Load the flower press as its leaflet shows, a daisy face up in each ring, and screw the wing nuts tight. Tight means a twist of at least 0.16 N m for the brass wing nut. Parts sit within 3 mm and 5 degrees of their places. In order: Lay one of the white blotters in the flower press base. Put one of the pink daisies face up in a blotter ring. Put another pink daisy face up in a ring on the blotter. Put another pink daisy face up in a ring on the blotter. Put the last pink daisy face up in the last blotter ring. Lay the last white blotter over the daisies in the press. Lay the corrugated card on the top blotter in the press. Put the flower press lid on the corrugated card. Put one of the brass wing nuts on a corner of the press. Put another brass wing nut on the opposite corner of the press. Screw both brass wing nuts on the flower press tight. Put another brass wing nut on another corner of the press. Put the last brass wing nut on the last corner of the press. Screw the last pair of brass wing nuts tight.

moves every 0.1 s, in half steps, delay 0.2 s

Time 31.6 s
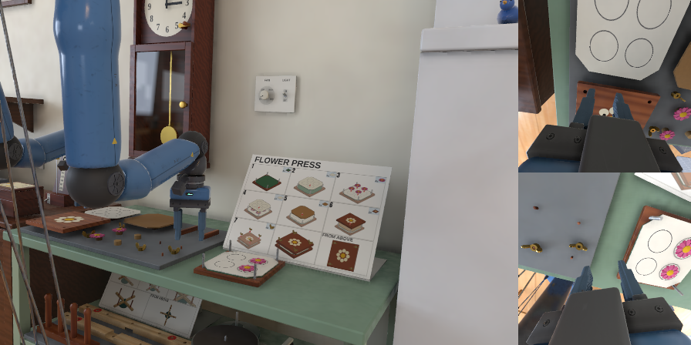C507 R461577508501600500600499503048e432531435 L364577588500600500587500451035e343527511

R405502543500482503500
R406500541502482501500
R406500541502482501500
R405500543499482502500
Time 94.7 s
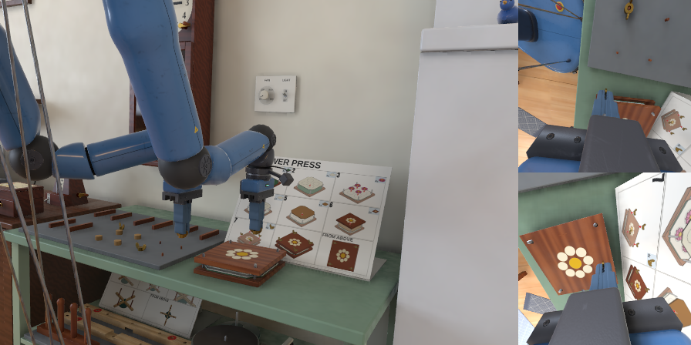C507 R506571515500600500546500589003e469522446 L461570497500600500546500589002e385526473

R499498502 B491475500
B494484500
hold
hold
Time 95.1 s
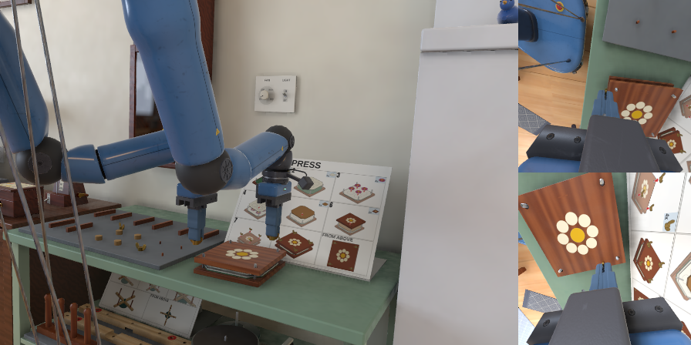C507 R516571503500600500546500589003e479522434 L471570486500600501546499589002e395526461

hold
hold
hold
hold
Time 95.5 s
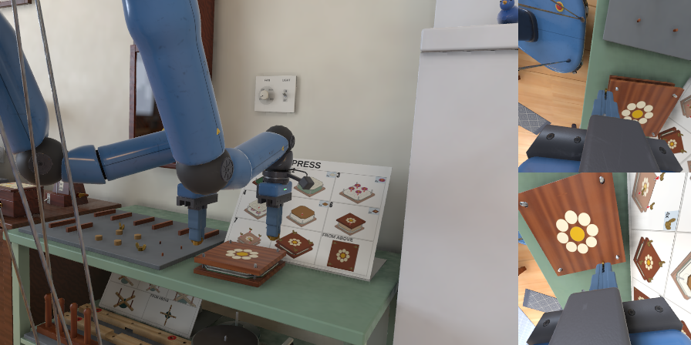C507 R515571504500600500546500589003e480522433 L470571487501600500546500589002e396526459

hold
hold
hold
hold
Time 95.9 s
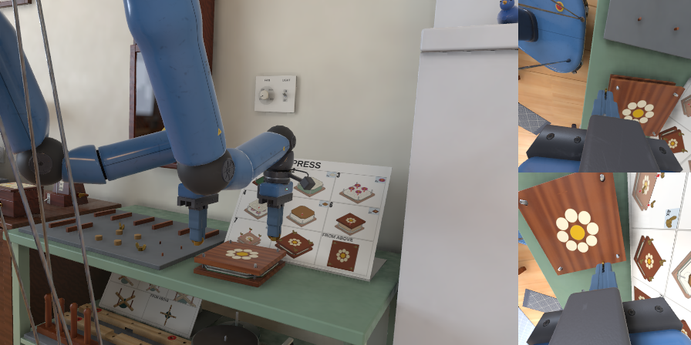C507 R516571503500600500546500589003e480522432 L471571486500600500546500589002e396526459

R504500505 L504500505
R507500510 L507498510
R512498521 L512498521
R514498528 L514500528
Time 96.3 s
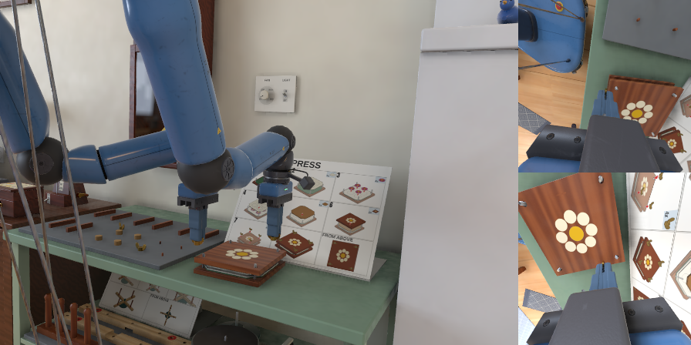C507 R516571504500600500546500589003e481522433 L471571487501600500546500589002e397526460

R512500524 L512500524
R508498516 L508500516
R504498508
L500498500
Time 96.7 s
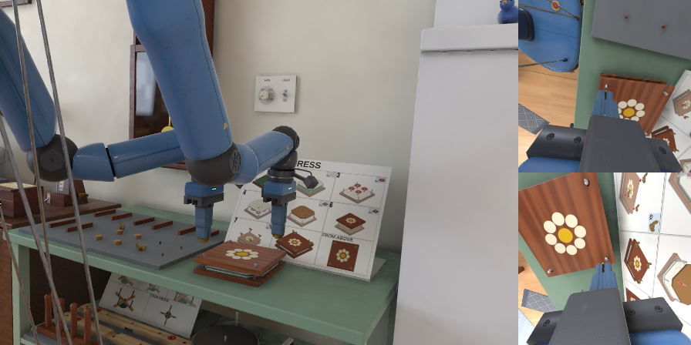C507 R519571509500600500546500589003e483519438 L474571492501600500546500589002e400524462

hold
hold
R498508499 L500508500
R498516499 L500516500
